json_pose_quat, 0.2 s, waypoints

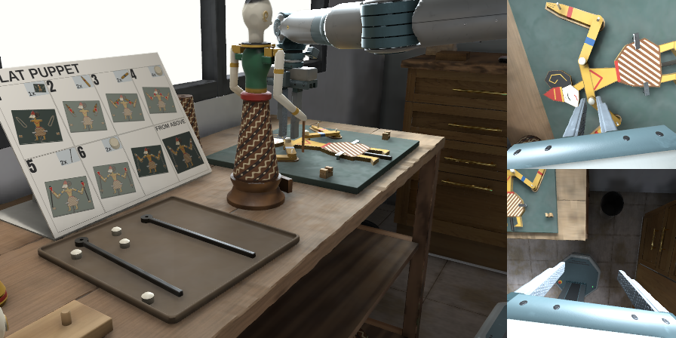R 416 -113 286, 0 0 -100, 0 -100 0, 128. L 719 381 60, 1 0 -100, -100 -5 -1, 24. Base. Camera -11 1395 365, 61 -73 -31, -77 -64 0
{"right": {"position": [0.416, -0.113, 0.286], "rotation": [0.001, 1.000, 0.000, -0.001], "gripper": 0.128}, "left": {"position": [0.719, 0.381, 0.060], "rotation": [0.002, -0.725, 0.689, -0.003], "gripper": 0.024}, "base": [0.000, 0.000, 0.000]}

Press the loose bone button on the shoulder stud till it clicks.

{"left": {"position": [0.719, 0.381, 0.061], "rotation": [0.001, -0.725, 0.689, -0.003]}}
